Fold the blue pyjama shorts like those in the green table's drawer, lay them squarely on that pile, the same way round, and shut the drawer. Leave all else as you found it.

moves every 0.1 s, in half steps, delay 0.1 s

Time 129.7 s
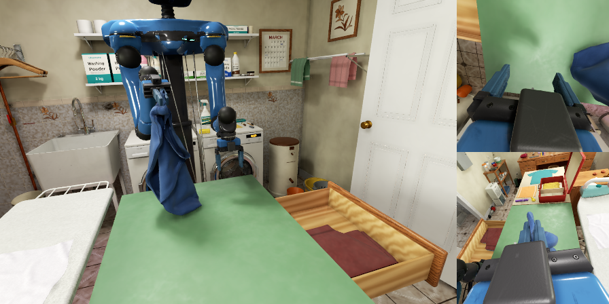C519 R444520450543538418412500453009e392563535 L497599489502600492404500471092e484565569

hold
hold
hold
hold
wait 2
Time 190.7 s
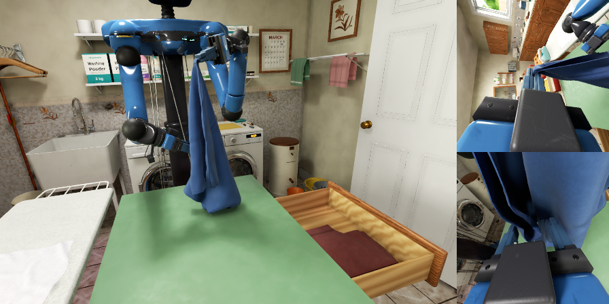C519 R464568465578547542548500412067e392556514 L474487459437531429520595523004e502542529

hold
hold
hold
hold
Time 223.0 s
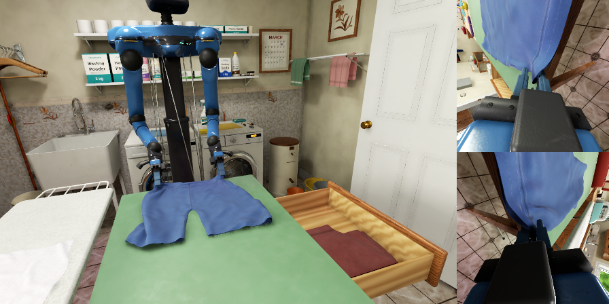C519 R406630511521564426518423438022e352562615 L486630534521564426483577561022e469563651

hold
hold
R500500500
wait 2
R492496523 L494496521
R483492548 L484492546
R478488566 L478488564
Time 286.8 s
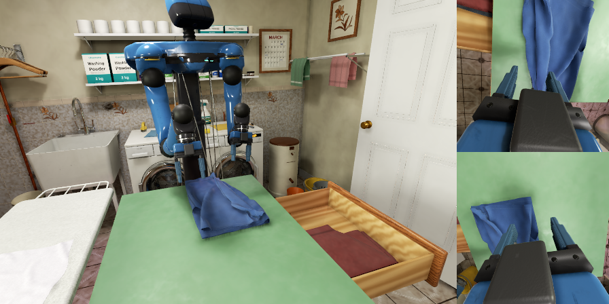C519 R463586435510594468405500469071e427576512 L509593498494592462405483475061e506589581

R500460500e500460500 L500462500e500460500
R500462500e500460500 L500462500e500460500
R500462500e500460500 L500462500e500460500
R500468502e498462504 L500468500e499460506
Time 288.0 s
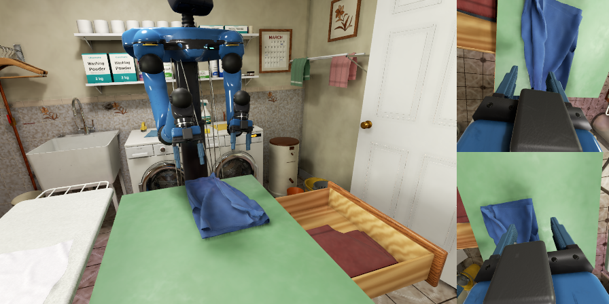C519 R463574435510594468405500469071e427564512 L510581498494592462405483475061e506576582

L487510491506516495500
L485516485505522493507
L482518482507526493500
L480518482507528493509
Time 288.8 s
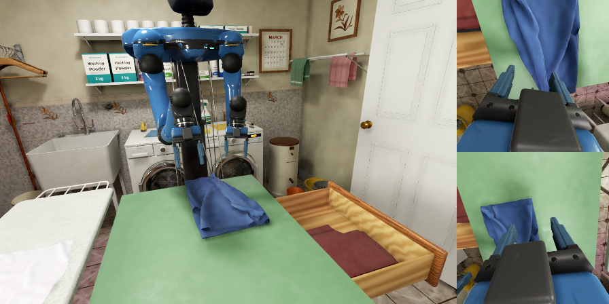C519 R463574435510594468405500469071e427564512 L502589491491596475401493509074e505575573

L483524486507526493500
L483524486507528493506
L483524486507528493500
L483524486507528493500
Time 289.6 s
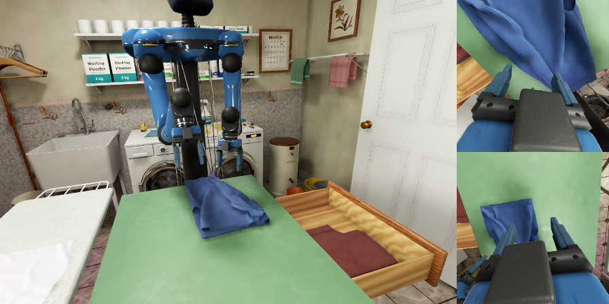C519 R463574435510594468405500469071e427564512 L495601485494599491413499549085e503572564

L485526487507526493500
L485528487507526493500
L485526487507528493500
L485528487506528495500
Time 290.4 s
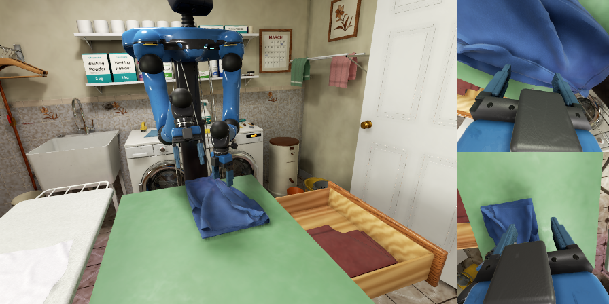C519 R463574435510594468405500469071e427564512 L487613479501600501442500581088e499568556

L483532486498530500500
L483534490500530502500
L487538491500528502500
L493544495498526500500
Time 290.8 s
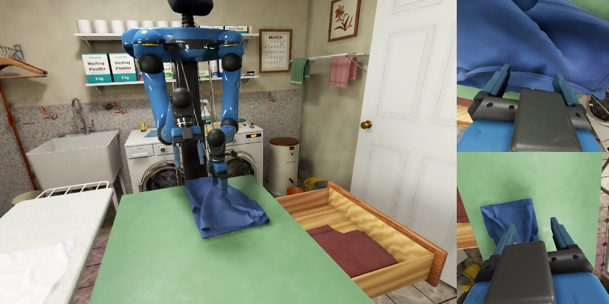C519 R463574435510594468405500469071e427564512 L484620476500600501459500591091e498568554

L498544498498518500500
L502540502500506500500
L502526502
L500510500
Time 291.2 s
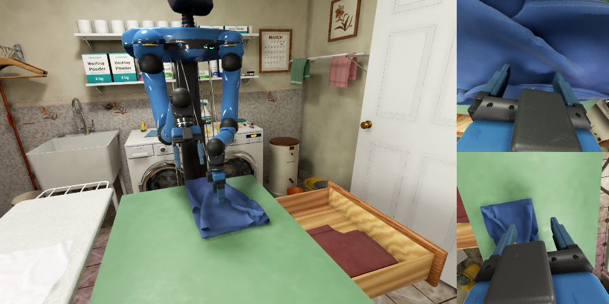C519 R463574435510594468405500469071e427564512 L483630476500600501472500596091e497567554

L500502500
hold
hold
hold
L506498501
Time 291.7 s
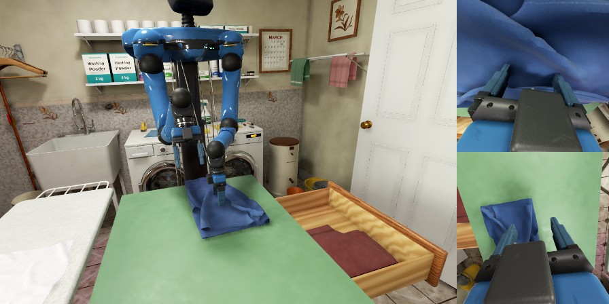C519 R463574435510594468405500469071e427564512 L483631476500600500472500596091e497567554

L512498503
L519500506
L525500508
L527500509
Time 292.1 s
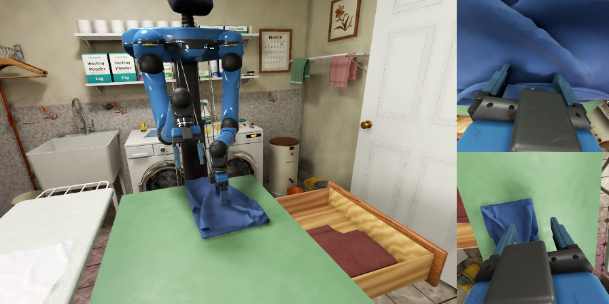C519 R463574435510594468405500469071e427564512 L487631477500600500472500596091e498568555

L527500509
L527500507
L527498507
L527498507500500500497
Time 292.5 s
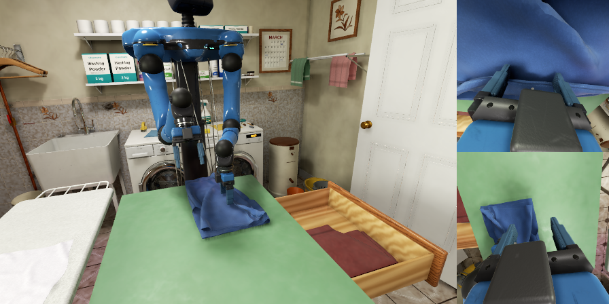C519 R463574435510594468405500469071e427564512 L493631478500600500472500596091e501569558

L527500509500500500509
L527500509
L525500508
L521500506
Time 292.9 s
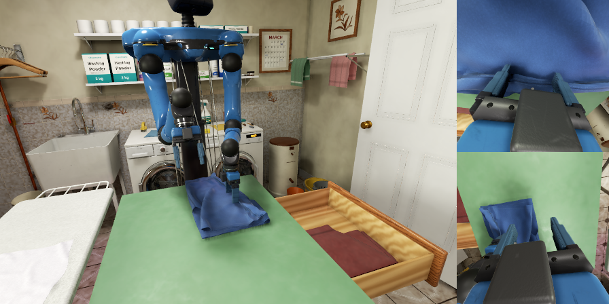C519 R463574435510594468405500469071e427564512 L499631480500600500472500596088e503570560

L515500505
hold
L502500502
hold
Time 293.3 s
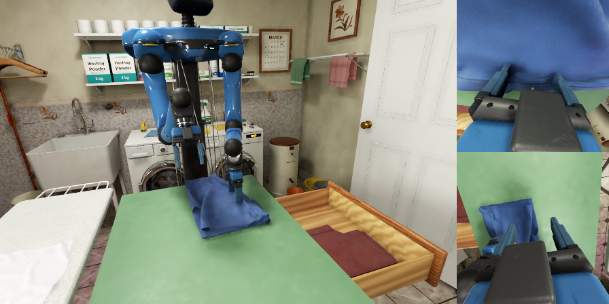C519 R463574435510594468405500469071e427564512 L501631481500600500472500596090e504571561

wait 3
L510500501
L523500506
L533498511
L539498512
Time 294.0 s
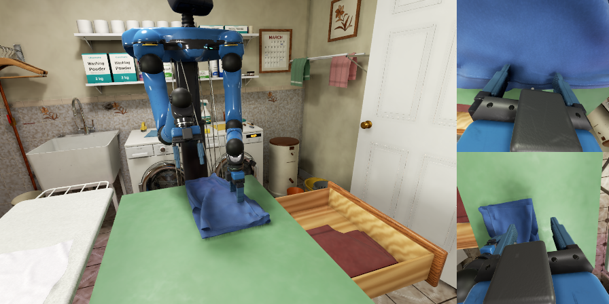C519 R463574435510594468405500469071e427564512 L504631482500600500471500596090e505571561

L543500512
L544500514
L542500514
L542500514
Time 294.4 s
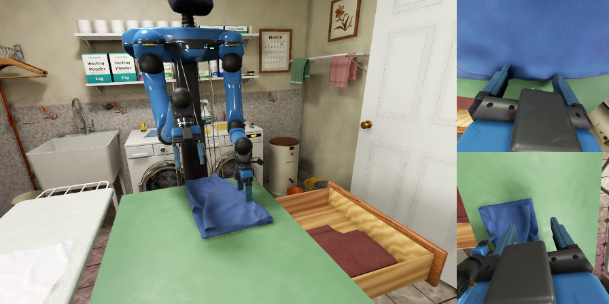C519 R463574435510594468405500469071e427564512 L514631485500600500472500596090e508572564

L540498514
L540496514
L540488518
L536480523
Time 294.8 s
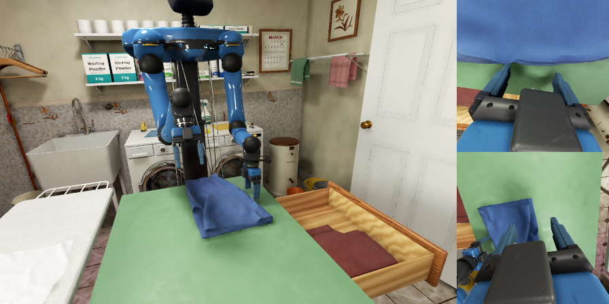C519 R463574435510594468405500469071e427564512 L522631487500600500472500596090e509572566

L524474518500494500500
L509474511498484502500
L499476508498476502500
L497476506496472504500
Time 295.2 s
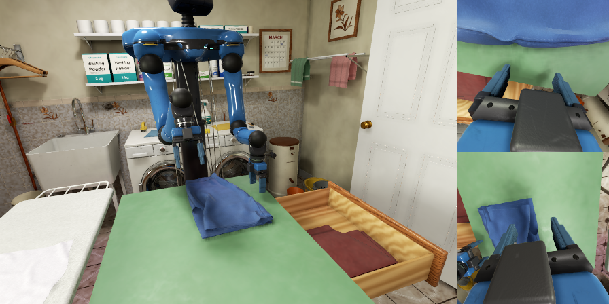C519 R463574435510594468405500469071e427564512 L527625491499600499464500593090e510574570

L496476504496470504500
L496474504496470504500
L494474505496470504500
L494474505496470504500
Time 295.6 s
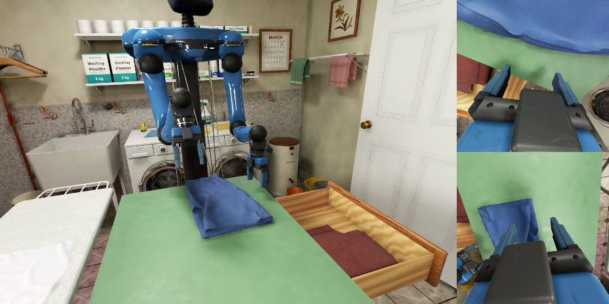C519 R463574435510594468405500469071e427564512 L527619492496600495443502582090e510574572

L494474505496470504500
L494474505497470506500
L494474505497470506500
L495472507496470504500
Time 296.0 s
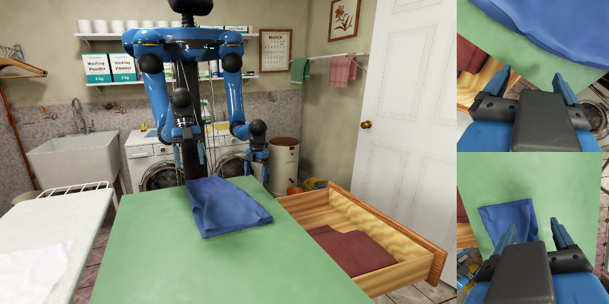C519 R463574435510594468405500469071e427564512 L525614493494599491426501567090e510575574

L495474507496470504500
L493474507496470504500
L489474509494470503500
L485474510492470501500
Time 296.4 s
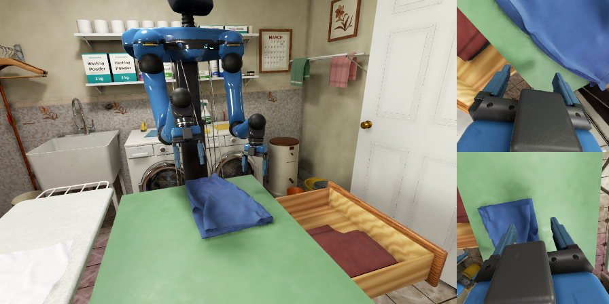C519 R463574435510594468405500469071e427564512 L524608495493599486412501547090e509575577

L481474510492470501500
L477472510492470503500
L473472511492470503500
L471474513494470503500
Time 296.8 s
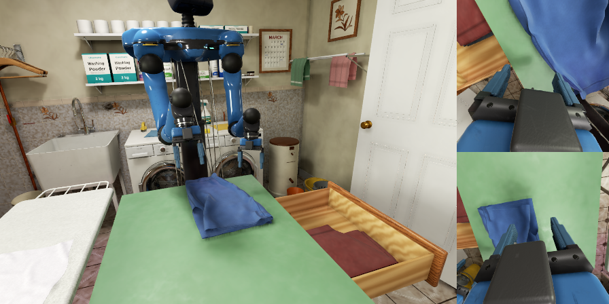C519 R463574435510594468405500469071e427564512 L520602497496598480404502528090e508576581

L469474513494470503500
L467474513492470501500
L465474515492470501500
L463474516492472503500
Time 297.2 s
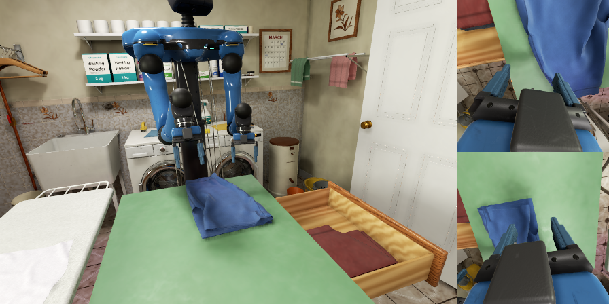C519 R463574435510594468405500469071e427564512 L512596500501596473400502501090e505577587

L469478513494478503500
L479486508496484500500
L490492503498492500500
hold
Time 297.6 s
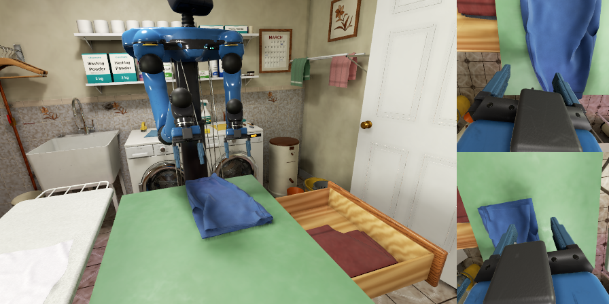C519 R463574435510594468405500469071e427564512 L506592502505595469401501486090e505577589

L500500500
hold
R500500502
R499504506502506500500 L500502498502506500500
R499510508504512498500 L499506494502512500500
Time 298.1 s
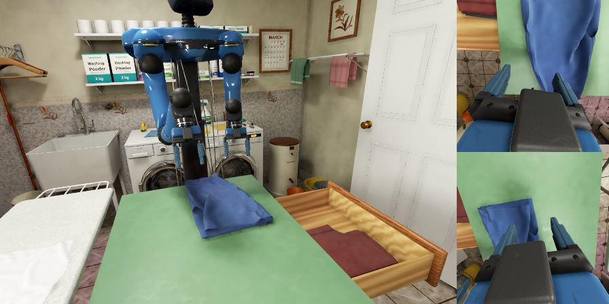C519 R463574436510594468405500469071e427564513 L506592502505595470401500486090e505577588

R499518512504520498500 L501508490504518498500
R500522516506526497500 L501512486506522495500
R498522518506528497500 L501512486506524497500
R498524520506528497503 L501512486506526497500
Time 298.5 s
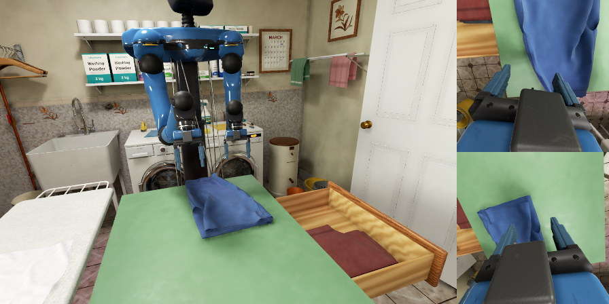C519 R463578439507595470401502486071e427566515 L506594500502596472400503501090e505577585

R500524520506528495500 L501512486506526495500
R500524518508530495500 L501512486504526498500
R498524518508530497500 L501512488504524498500
R498524520506528497504 L503512488506524495497
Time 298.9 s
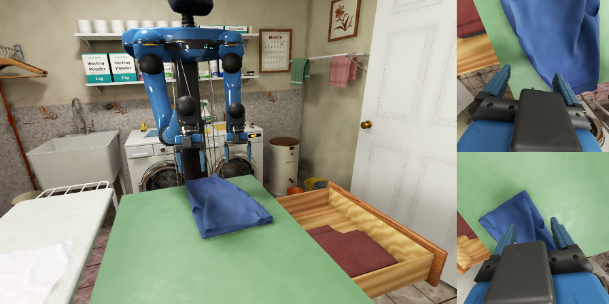C519 R463584443503596474401505509074e426567518 L507597497499597476402504521090e505576581

R500524520506528497500 L503512486506526497497
R500522520506528497500 L501512486506526497500
R500524520508528497500 L501514488504524498500
R500524520508528495500 L501512488504524498500
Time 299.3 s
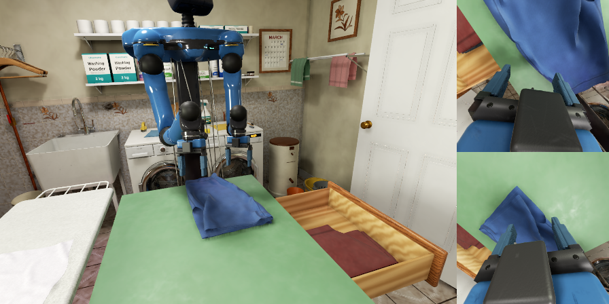C519 R463589447499598478405506531075e426568521 L507600494497598481409505540087e506575577

R500524520506528495500 L503512486506526495500
R500524518506528497503 L503512486506526495500
R500524518506528497500 L501512486506524497500
R500524520506526497504 L501512488506524497500
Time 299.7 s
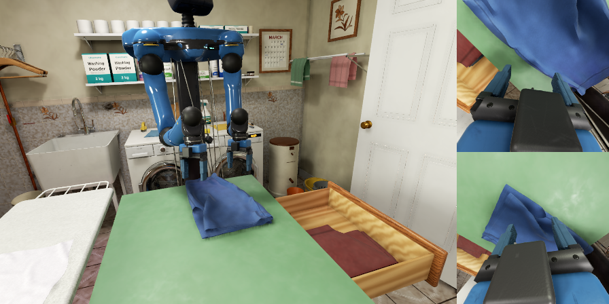C519 R463594451498599483414507551075e425570523 L507603490496599486418505558087e506574572

R500524520506528495500 L503512488504526496500
R500522520508528495505 L503512488504526496500
R500522520508528497500 L501512486506524497500
R500524520506528497500 L501512486506524497500
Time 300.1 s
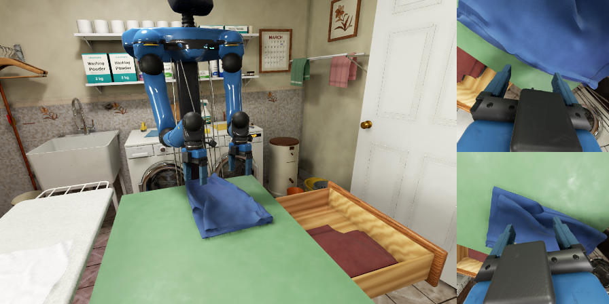C519 R463600456497599489428506569080e424571525 L508606487497599490431505573087e506573568

R500524520506528497500 L503512488504526498500
R500522520506528495500 L503510486504526498497
R502522518506528495503 L503512486506524495500
R502524518508528497500 L503512488506524495497
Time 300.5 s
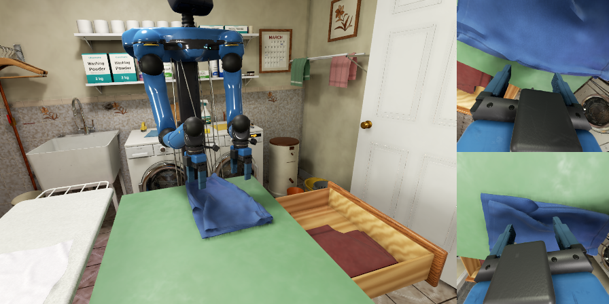C519 R463605460498600494445504583083e422572528 L508609484497600495447503585087e506572563

R500524520508528497500 L503512488504526498497
R500522520506528497500 L503512486504524498500
R502518516504522498500 L501508488504520498500
R501512510504514498500 L501506494504514498500
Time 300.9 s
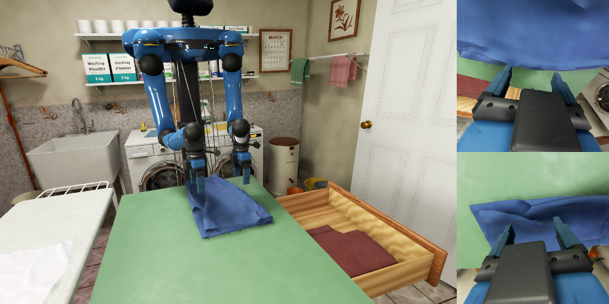C519 R463610464499600499464500593083e421572530 L509611481499600499464500593084e506570559

R499506506502508498500
L500500500500502500500
hold
hold
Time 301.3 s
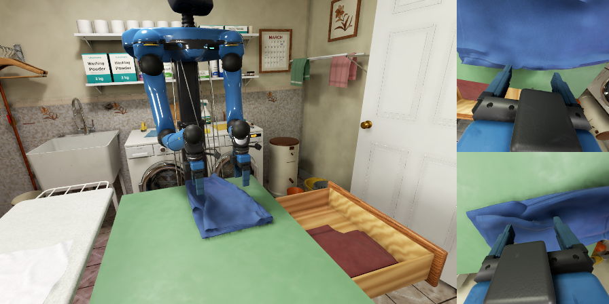C519 R463612465500600500469500595083e420573530 L509612481500600500469499595084e506570558

hold
R500508500 L500508500
R500520502500500500495 L498520498500500500494
R500532504 L496530498
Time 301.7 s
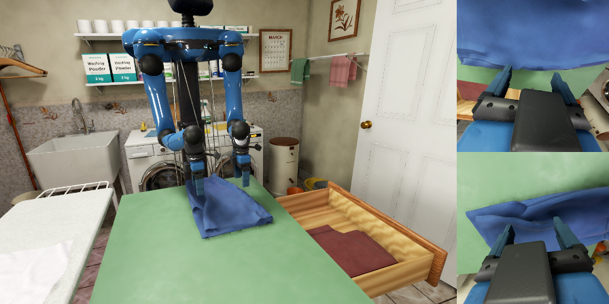C519 R463613465500600500468500595083e420573530 L509613481500600501469499595084e506570559

R500538504500500500491 L494538501500500500490
R500540504 L496540500498502500500
R498542504500502500491 L496540498498502500496
R498542504 L494542499
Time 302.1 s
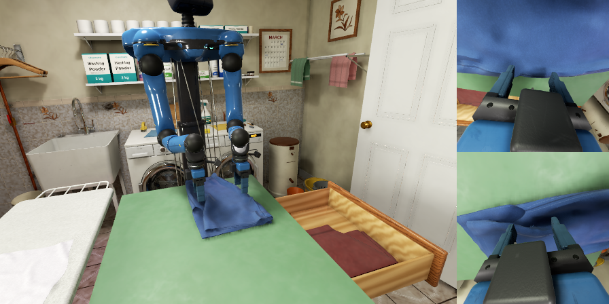C519 R463623466500600501469499595070e419573532 L508623480500600500470500595070e506570560

R500540504 L494540501
R500532502 L496532500
R498522502 L498522500
R500510502498500500497 L498510500
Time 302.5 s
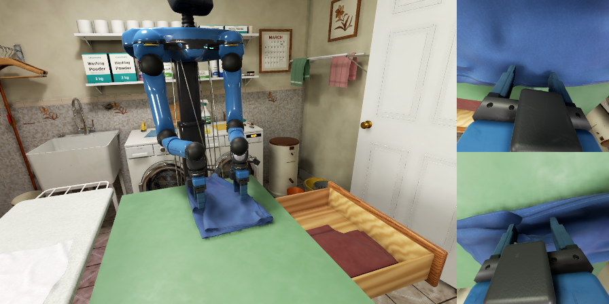C519 R463630467500600501469499595070e419574533 L507630480500600500469500595070e506570560

R500502502
L500500500
hold
hold
R500500500 L500500500
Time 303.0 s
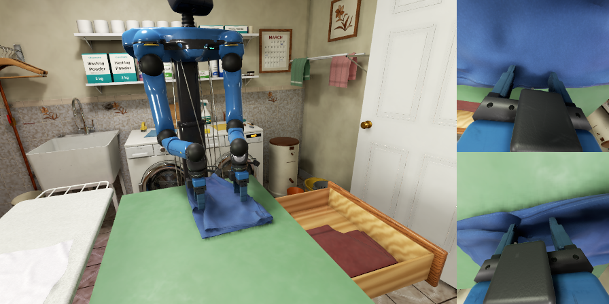C519 R463631467500600500469500595067e419574534 L507631480500600500469500595070e506570560

R500502500 L500502500
R500504500 L500504502
R500506500 L500504502
R500506500 L500504500500500498497
R500504500 L500504500
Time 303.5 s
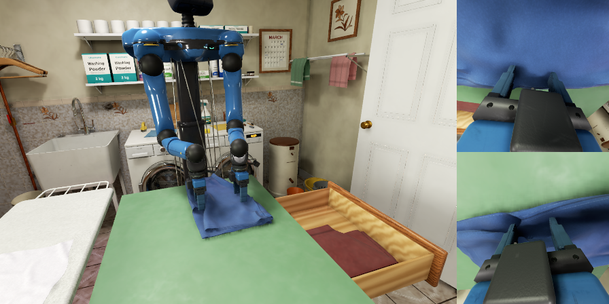C519 R463632467500600500469500595067e419574534 L507632480500600500469500595070e505570560

R500504500
R500504500 L500504500
R500504500500500500490 L500506500500500500492
R500502500500500500490 L500504500
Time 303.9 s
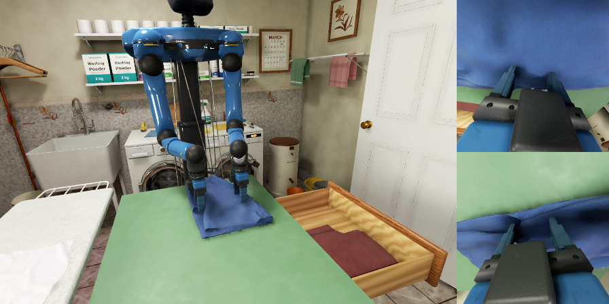C519 R463633467500600500469500595067e419574533 L507633480500600500470500595060e505570560

R500502500500500500490 L500504500
R500504500 L500506500
R500506500500502500497
R500504500500502500504 L500506500
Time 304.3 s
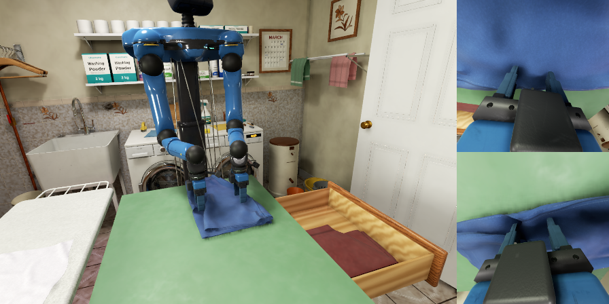C519 R463633467500600500469500595057e419574533 L507633480500600500469500595059e505570560

R500504500500500500492 L500506500500500500493
R500506500500500500490
R500506500500500500490 L500508502
R500506500500500500490 L500508502500502500504
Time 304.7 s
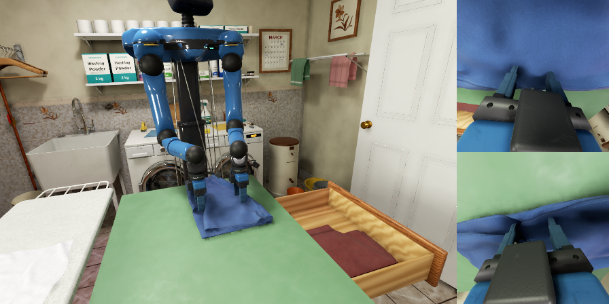C519 R463633467500600500470500595059e419574533 L507633480500600499469501595053e505570560

hold
R500506498500500500503
R500506498500500500494 L500508500502500500493
hold
L500506500500500500492
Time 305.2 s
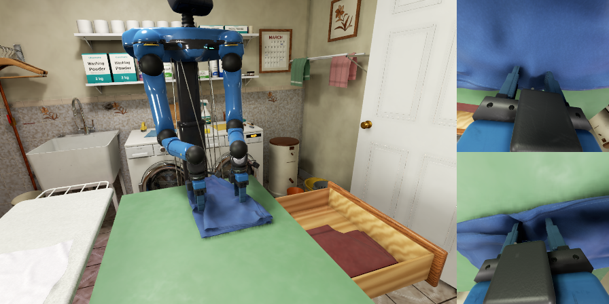C519 R463633467500600500470500595052e419574533 L507633480500600500470500595053e505570559

L500506500500500500504
hold
L502508500
R500506500500500500492 L500508500500500500493
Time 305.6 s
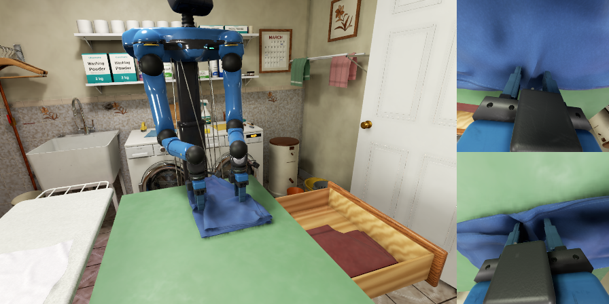C519 R463633467500600500470500595046e419574533 L507633480500600500470500595046e505570560

hold
L500508502500500500492
R500508500
L502508500
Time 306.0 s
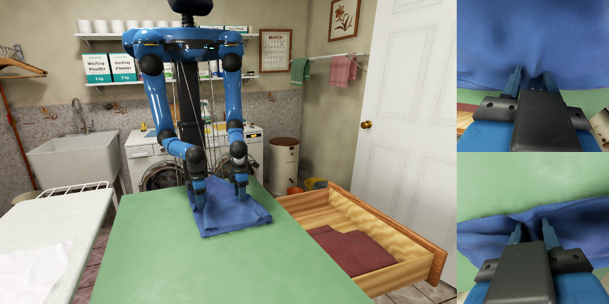C519 R463633467500600500470500595039e419574533 L507633480500600499470501595039e505570560

L502508500
R500506498500498500493 L502508500502500500493
hold
hold
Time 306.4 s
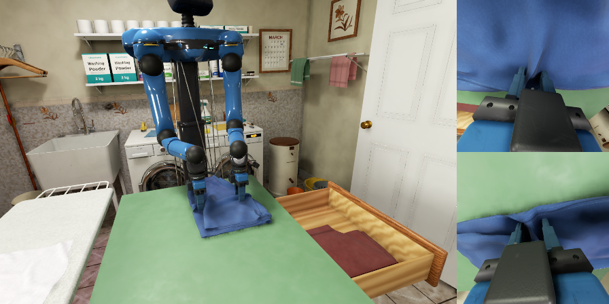C519 R463633467500600500469500595039e419574533 L507633480500600500470500595032e505570559

R500508500
R500508500500500500492 L500508500500500500492
hold
hold
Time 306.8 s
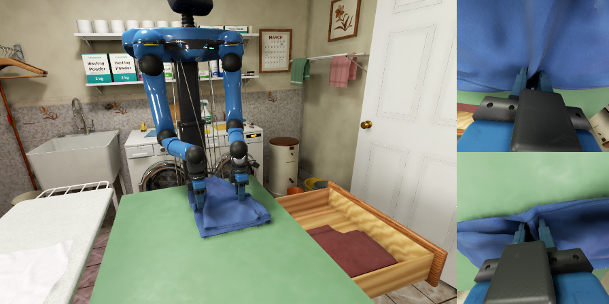C519 R463633467500600500469501595025e419574533 L507633480500600500470500595025e505570560

hold
R500506500500500500493 L500508502500500500493
R500508500
R498508500500500502492 L500508502500500500492
